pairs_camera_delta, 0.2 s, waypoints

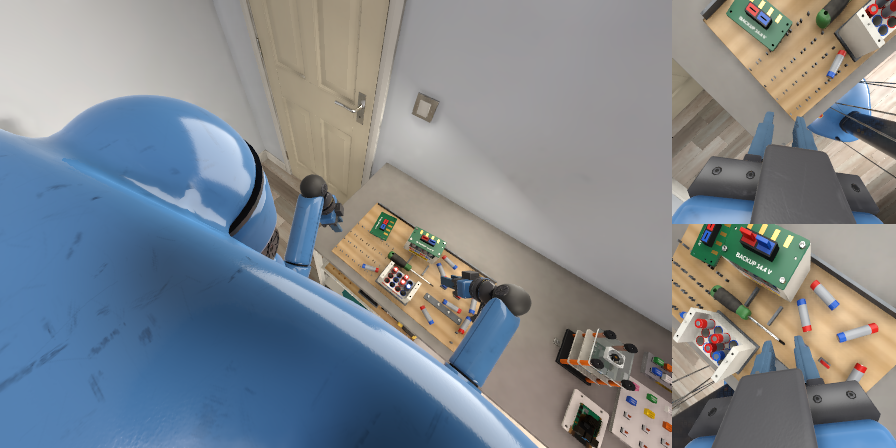R 389 193 770, -19 3 98, 98 -5 19, 30. L 8 3 817, 32 47 82, -6 88 -48, 30. Base. Camera 874, 0 -48 -88

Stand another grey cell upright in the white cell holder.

R: position x=+48 y=+18 z=+6 rotation rx=-13.5 ry=+6.6 rz=+9.5 | L: position x=+0 y=+0 z=+0 | base forward=+0 left=+0 turn_left=+0.0
